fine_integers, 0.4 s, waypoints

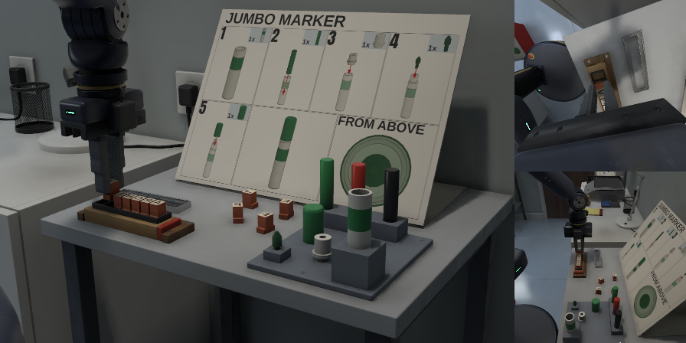R 374 263 59, -1 0 -100, 92 40 -1, 15. Base. Camera 58 -608 345, 51 81 -29, 84 -54 -2
37351,26317,5868,-17216,-26241,86,1475,0,0,0

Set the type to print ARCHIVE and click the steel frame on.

37382,26265,4527,-17216,-26244,65,781,-3,-4,0
